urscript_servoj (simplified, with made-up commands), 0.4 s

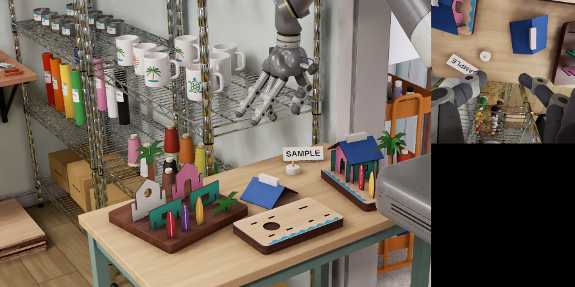R joints -23 33 -26 94 2 61 -124, 655 38 208, 7 2 -100, -12 99 1, 52, tips 0 -39 175, 30 123 159, 0 36 178, -30 123 159. Torso joints 823. Camera -804 1005 837, 82 -43 -38, -48 -88 -4
servoj([-0.3955, 0.5827, -0.4552, 1.6484, 0.0433, 1.0689, -2.1596])
rq_move(168)
set_thumb([0.000, -0.039, 0.175])
set_index([0.030, 0.123, 0.159])
set_middle([0.000, 0.036, 0.178])
set_ring([-0.030, 0.123, 0.159])
set_torso([0.823])

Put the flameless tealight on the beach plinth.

servoj([-0.3458, 0.6700, -0.4424, 1.7604, 0.3363, 0.6978, -2.0310])
set_thumb([0.000, -0.040, 0.175])
set_index([0.030, 0.126, 0.156])
set_ring([-0.030, 0.126, 0.156])
